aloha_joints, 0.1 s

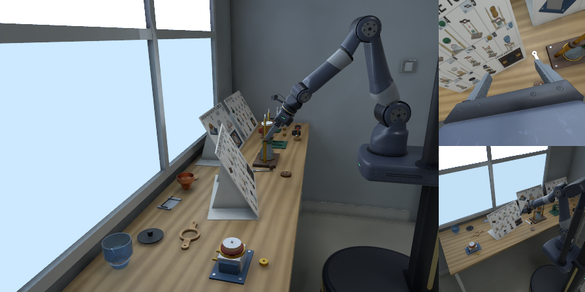R joints -15 28 102 -29 17 -141, 558 99 1013, 58 1 -81, 2 -100 0, 96. Torso joints 545. Base. Camera 350 1497 1420, 29 -91 -31, -96 -29 -4
[-0.257, 0.487, 1.788, -0.500, 0.295, -2.465, 0.87, 0.545, 0.000, 0.000, 0.000]

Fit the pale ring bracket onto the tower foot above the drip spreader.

[-0.257, 0.487, 1.788, -0.500, 0.295, -2.465, 0.87, 0.545, 0.009, 0.063, 0.001]
